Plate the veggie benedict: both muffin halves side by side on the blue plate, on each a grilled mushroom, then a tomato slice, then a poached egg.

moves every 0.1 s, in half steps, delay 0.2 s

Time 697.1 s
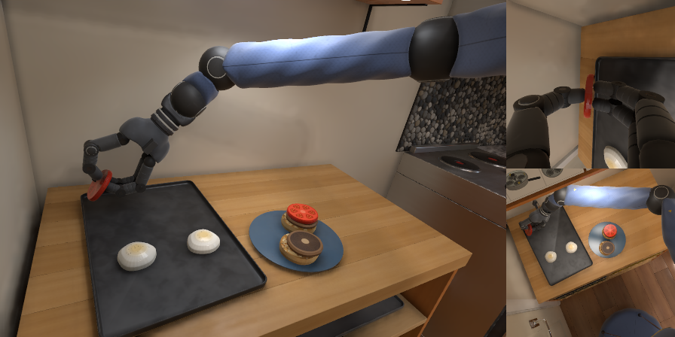C524 R433586388437572470564570531008t500482658i515513660m485514660e596496401

R602490476498512500500
R602498476498512500500
R601498478500512500500
R603498478500512500500
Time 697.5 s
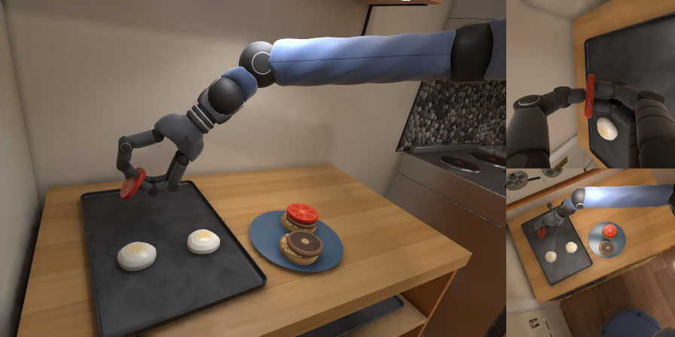C524 R454583384435572475567570526008t500482658i515513660m485513660e620496405

R604498476498512500500e606498500
R604498476498514500500e606496496
R601498478498514502500e605494492
R603498478500512500500
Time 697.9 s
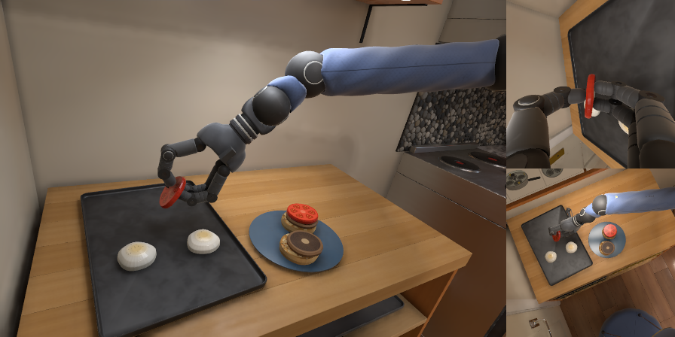C524 R476582380432571482569570519008t500482658i515513660m485513660e643496405

R603500478500512500500
R601498478500512500500
R602498476498512500500
R602496476498512500500
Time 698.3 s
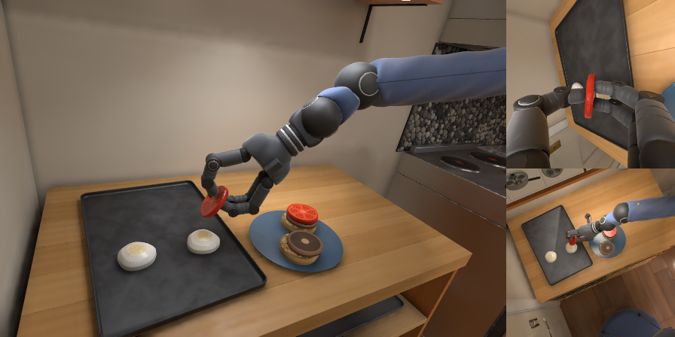C524 R498582376431571489570570512008t500482658i515513660m485513660e665494402

R603498478500514500500
R603498478500512500500
R601500478498512500500e596468465
R593500479500512502500e588468463
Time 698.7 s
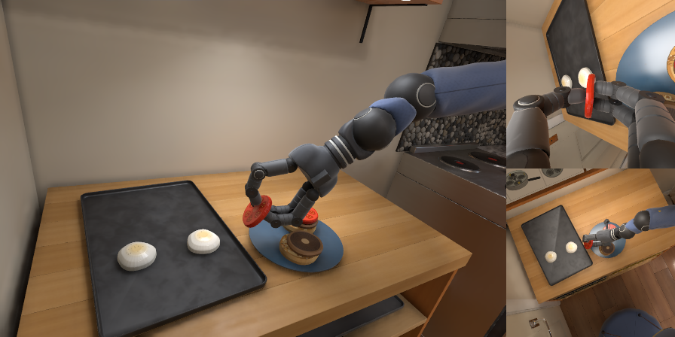C524 R520582372430571496571570505008t500482658i515513660m485513660e686490396

R581500482500512502500
R563502485500510500500
R543500490500508500500
R520500493
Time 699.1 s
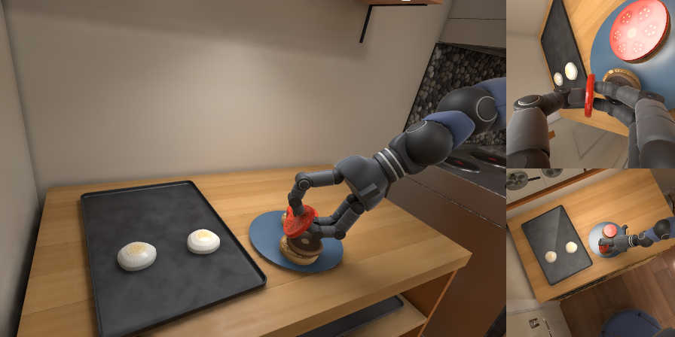C524 R537582368429571501571571499008t500482658i515513660m485513660e699485390

hold
R500498498
hold
R502500496
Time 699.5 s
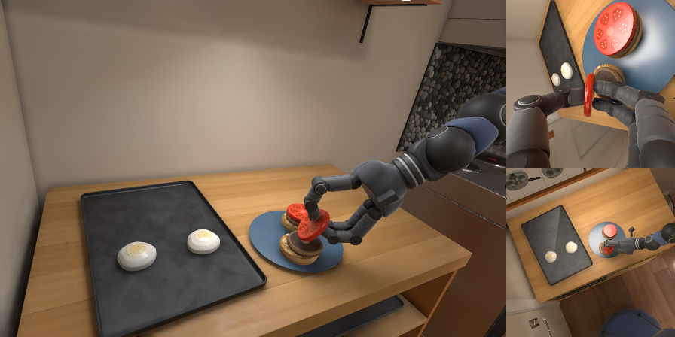C524 R542583367429571504570571496008t500482658i515513660m485513660e704484388

R504510496
R504520498
R504524498
R502522498
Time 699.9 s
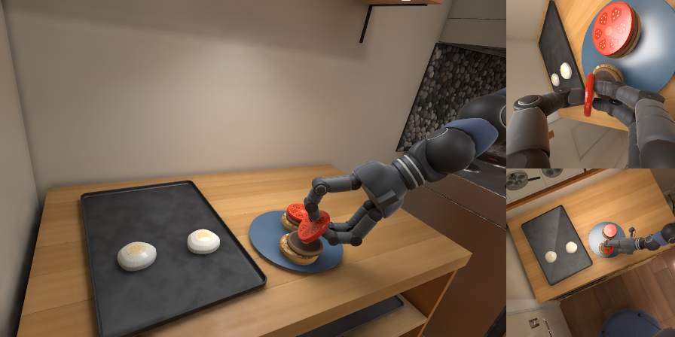C524 R543584367429571504570571496008t500482658i515513660m485513660e704484388

R502518496500500498500
R504516496500500496500
R506512496500500492500
R504508496500500492500
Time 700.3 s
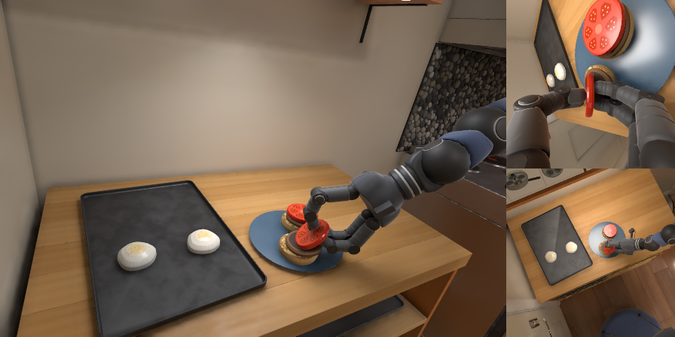C524 R543589368430571504571570496008t500483658i515513660m485513660e703486388

R502502498500500494500
R500500498
hold
hold
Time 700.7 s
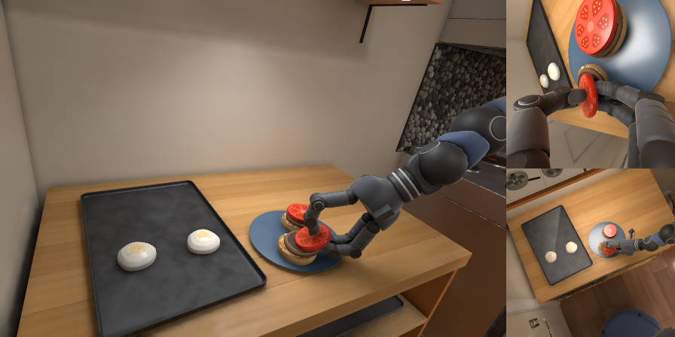C524 R545592368433574504574567496008t500483658i515513660m485513660e702486389

R492486498498500494500t500500501i500498500m500499500
R488476497499500488500t500489508i500511508m500511508
R494468496499500478500t500469516i500537517m500537517
R502468494498500470500t500449516i500552517m500553517
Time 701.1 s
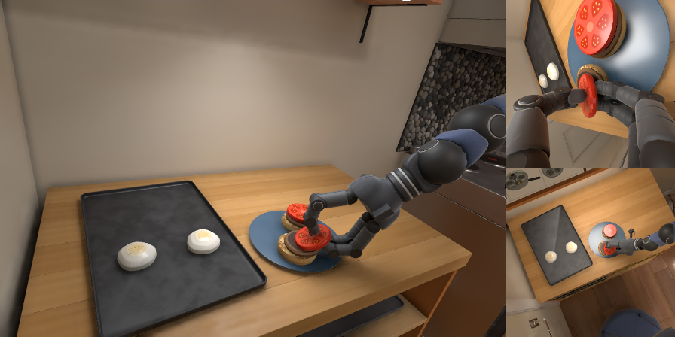C524 R544590368435576503576565496009t500482659i515513661m485514661e699486390

R500478496498500464500i500546509m500546509e418490540
R494494498498500460500t500473503i500528501m500528501
R486506499498500460500
R482510499498500462500t500495500i500505499
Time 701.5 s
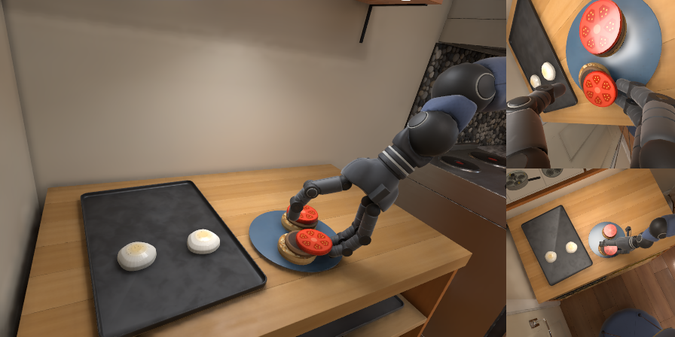C524 R544586367452588502587548495109t500434677i515565679m485566679e684485398

R478508497500500466500
R474506497502500472500
R474500497501500482500
R474496499
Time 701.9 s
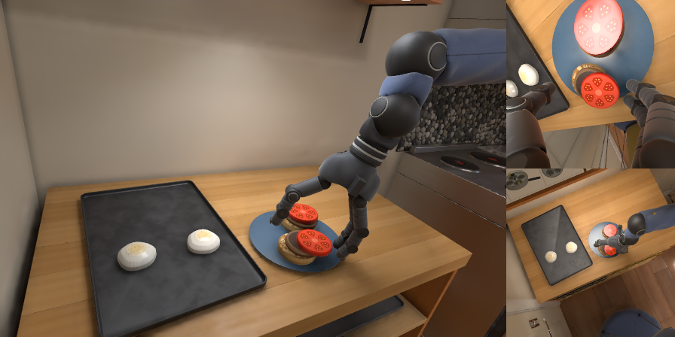C524 R542589368472596501596528495124t500427677i515572678m485573678e665486403

R478494499
R480494497
R484494497
R488494497
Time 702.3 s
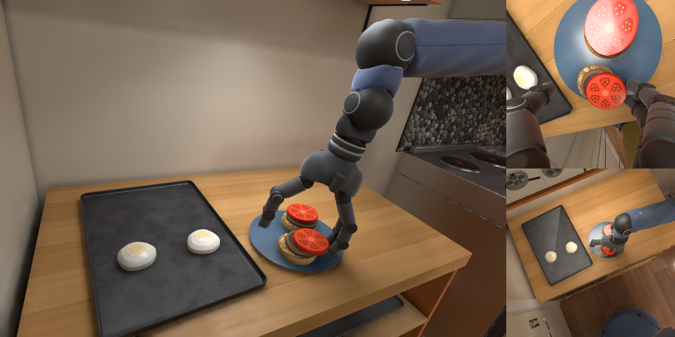C524 R536589368479598501598521495124t500426677i515573678m485573678e652486406

R498492498
R506486496
R516476495502500504500
R518466495502500508500
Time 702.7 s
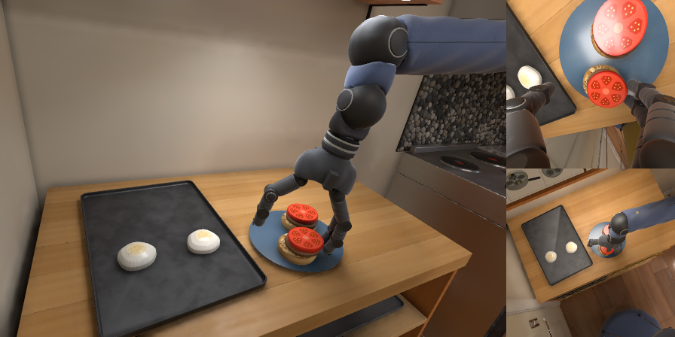C524 R534588368479598501598521495124t500426677i515573678m485573678e650486406

R518462495499500510500
R514466497499500512500
R508480498
hold
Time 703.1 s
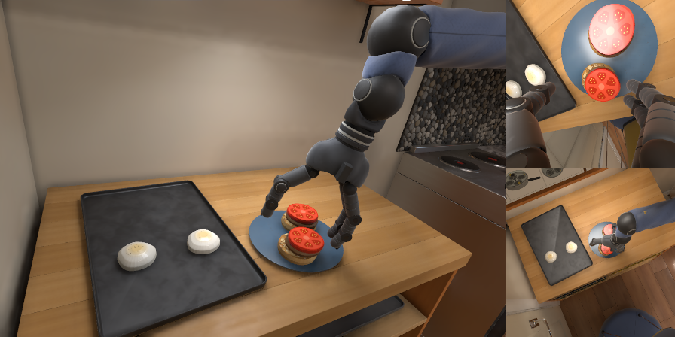C524 R538582368475597501597525495124t500426677i515573678m485573678e658484405

R498498496
hold
R498496494500502502500t500505500i500496500m500496500
R491492481502504508500t500513500i500488500m500488500
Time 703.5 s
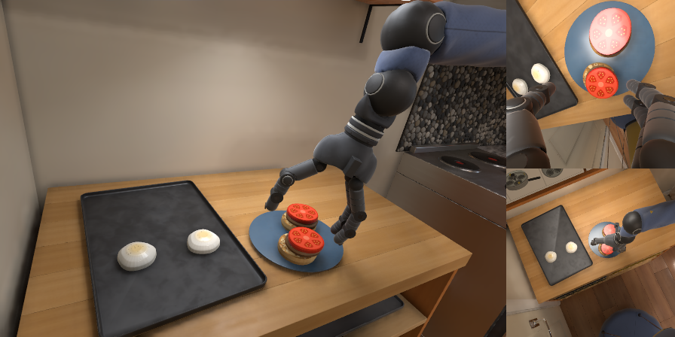C524 R538580368471596501596529495124t500426677i515573678m485573678e662483405

R482488465503508514500i500488500m500488500e508504496
R471490446503514520500i500488500m500488500e504514496
R462498434503516526500t500503500i500488500m500488500e502526494
R452520427505516526500t500503500i500488500m500488500
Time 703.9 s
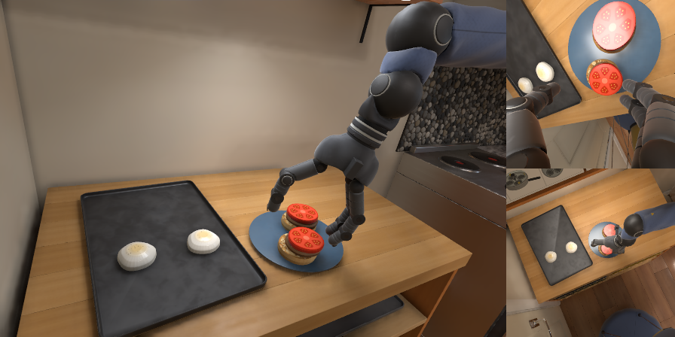C524 R536579365466594503594534492105t500436677i515563678m485564678e663484404

R446540429505512526500t500505500i500488498m500488499
R445556437505510522500t500508500i500489493m500488493
R453562451503508518500t500509500i500495497m500495498
R463554472501504512500t500509499i500496495m500496494
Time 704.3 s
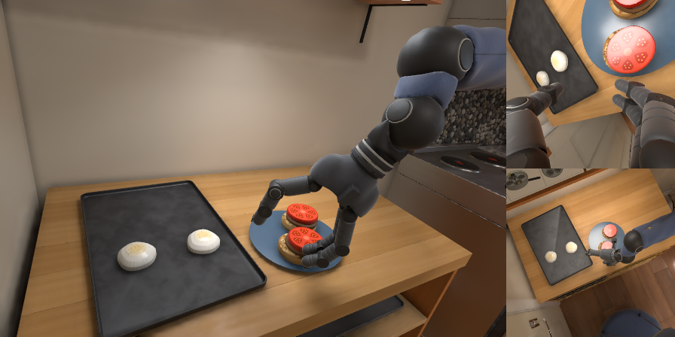C524 R526583351451587510585550484086t500441677i515549678m485550678e657493404

R475542489t500511492m500499497
R480522499t500501500i500497498m500497498
R478506503t500503496i500500499m500500499e492502500
R474498505t500502500i500499500m500499500
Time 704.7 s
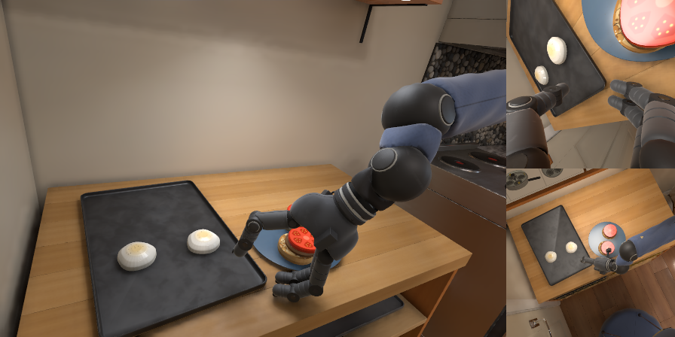C524 R518594345445582513580557481067t500453675i515541671m485542672e653505402

R470498504t500504498m500499499
R468498504
R470496504t500501497i500500499m500501500
R474496505m500501500
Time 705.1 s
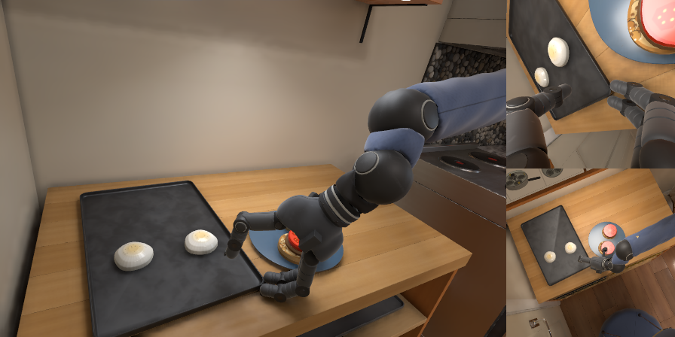C524 R513595346444582513580557481063t500456672i515541671m485541671e648506402

R480496503502500500500
R488496499
Ri500499501
hold
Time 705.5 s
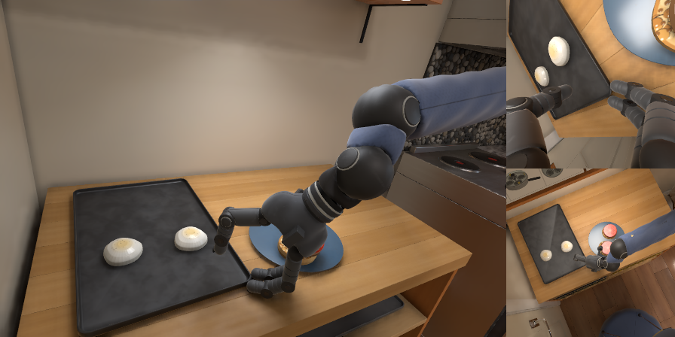C524 R507595347444582513580557482063t500457670i515542670m485542671e643506403

Rm500499500
R500496496i500498500
R504486496
R504472494
R492458498498500494500
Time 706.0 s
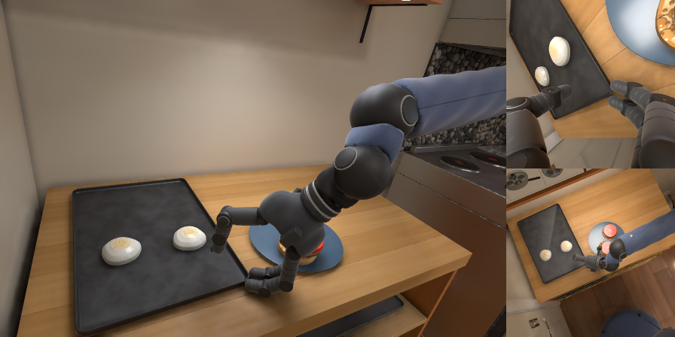C524 R507595347444582513580557482062t500457669i515542671m485542671e643506403

R474452501497500488500i500500499
R444456507497498480500e393450514
R419468510497494474500i500501500e363450508
R401482511496492470500e348456498
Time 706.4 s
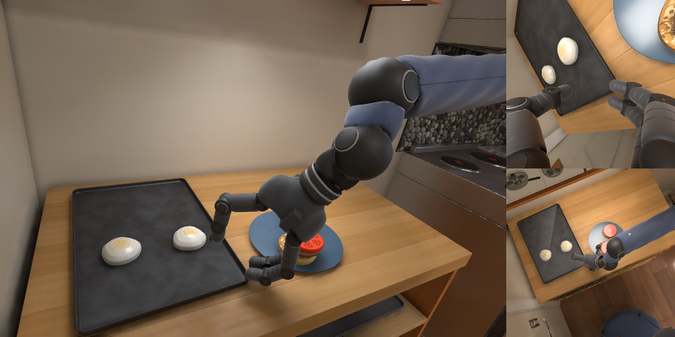C524 R505588347447584512582554481062t500457669i515541671m485542671e637501404

R397498510496492468500
R397502510498490470500
R399504508498490470500e348458468
R399506508496490470500e344422461
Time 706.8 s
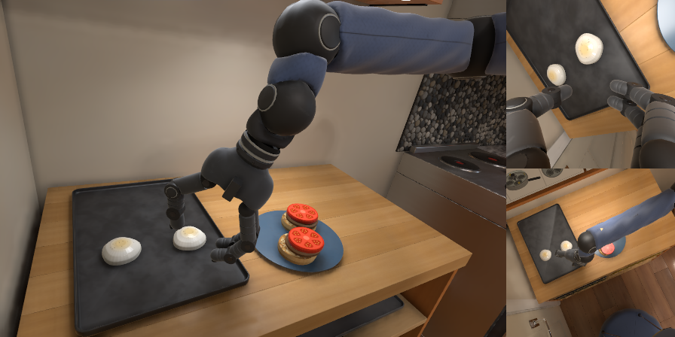C524 R486585350464593506592537484062t500457669i515542671m485542671e607493404

R399508510498492472500e346412451
R415514509499492474500e357424442
R436516506499494476500e375440439
R454512505499496482500e403454447
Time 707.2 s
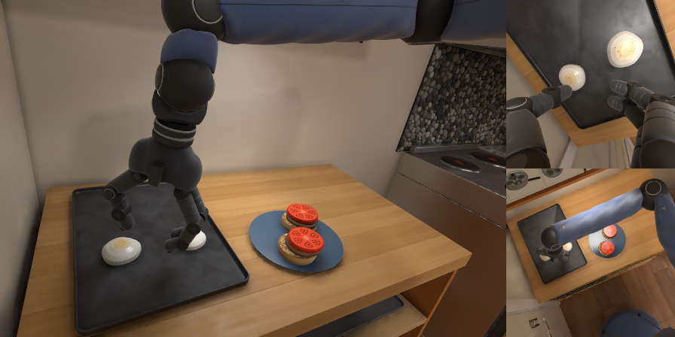C524 R463589352487599501599513491062t500457669i515542671m485542671e567476393

R470508504501496488500e430476460
R486504501502498494500e463492476
hold
hold
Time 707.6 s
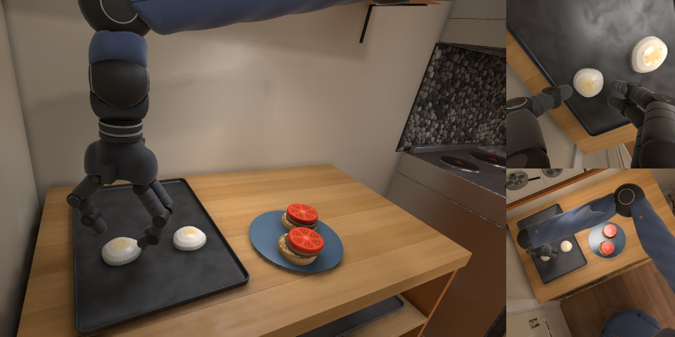C524 R455592354500600500600500495062t500457669i515542671m485542671e552469384

R500500496500500500500
hold
hold
R500520496
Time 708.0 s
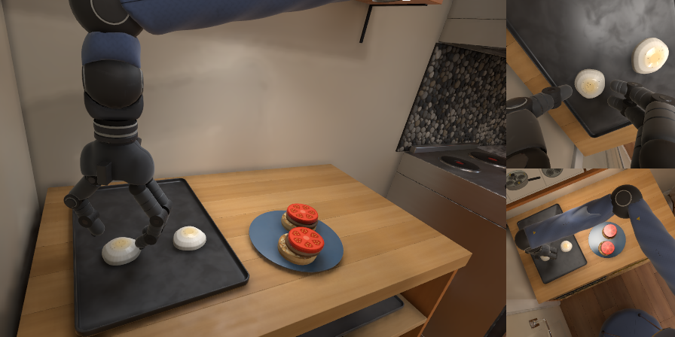C524 R454592354500600500600500495062t500457669i515542671m485542671e552468384

R500542496
R498548498
R496534500
R500518498
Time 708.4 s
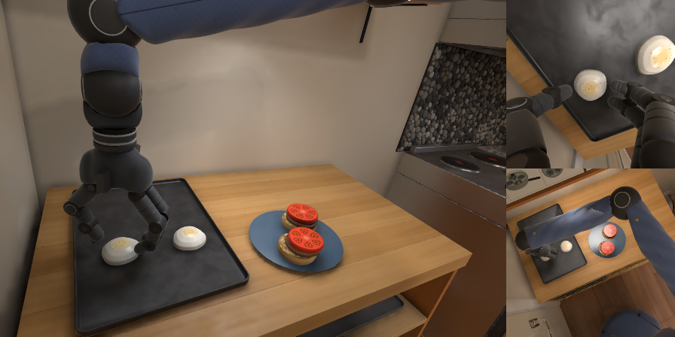C524 R454597353500600500600500495062t500457669i515542671m485542671e551471383

R502506496
hold
hold
R500510496t500504495i500495493m500495493
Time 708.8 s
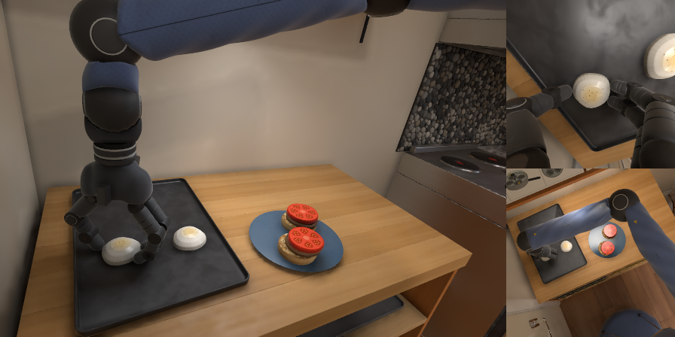C524 R454601354500600500600500495061t500457669i515541670m485541670e550474383

R500516496t500505492
R502516496i500495492m500496492
R504510498t500504496i500497495m500498495
R504506498
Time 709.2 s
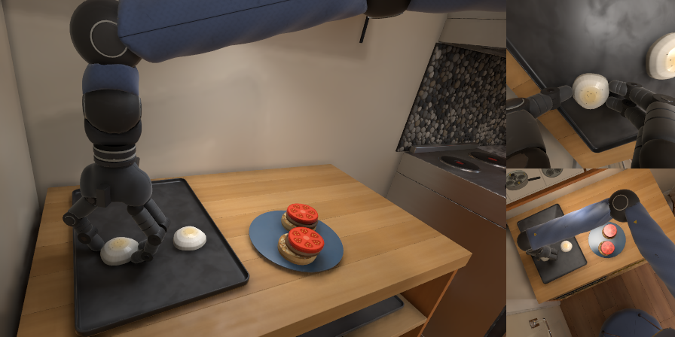C524 R453602353499600500600501495056t500459664i515537665m485537665e550475383

Rt500503499
Rt500504501i500498499m500498499
Rt500505503i500494498m500494498
Rt500508501i500492497m500491497
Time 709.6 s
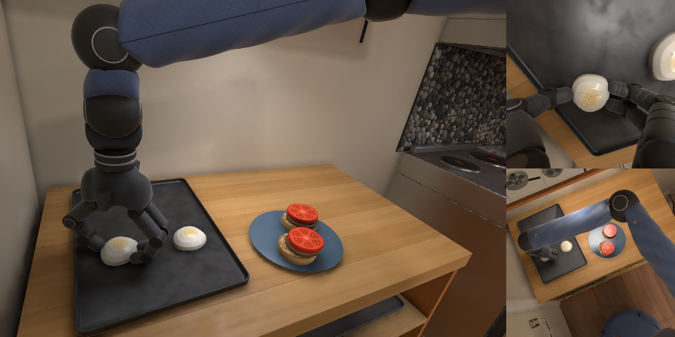C524 R454604353499600500600501495052t500461660i515535661m485536661e550476383

Rt500506500i500493498m500493498
Rt500504498m500496499
R502500498i500497500
Rm500498500
